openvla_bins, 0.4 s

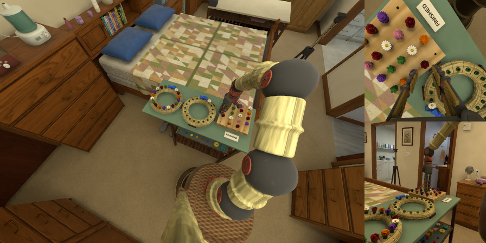R 327 -86 949, -1 45 89, -88 43 -22, 42. Base. Camera 1717, 0 -45 -89

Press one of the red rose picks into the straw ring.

134 139 134 129 131 132 81 128 128 128
